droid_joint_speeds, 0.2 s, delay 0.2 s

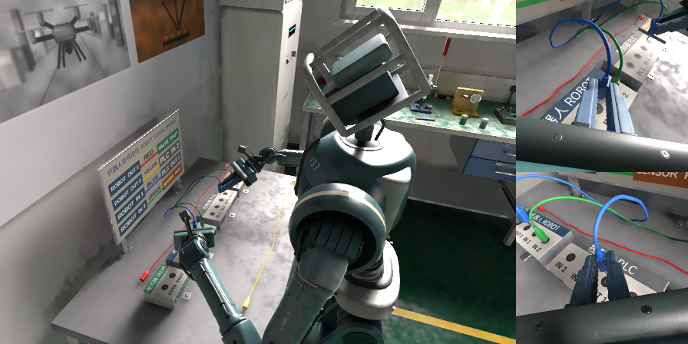R joints -5 46 -9 117 -106 38 -34, 458 -203 902, 63 64 -43, 71 -70 1, 12. L joints 14 28 -31 110 65 -46 146, 459 25 898, 42 -81 -40, -89 -46 1, 12. Torso joints 410. Base. Camera 74 714 1624, 22 -81 -55, -95 -29 5

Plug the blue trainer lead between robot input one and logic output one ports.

[-0.06, -0.03, -0.03, -0.05, 0.02, -0.07, -0.11, 1.00, -0.05, -0.01, -0.02, -0.04, 0.01, 0.05, -0.07, 1.00, 0.000, 0.000, 0.000, 0.00]
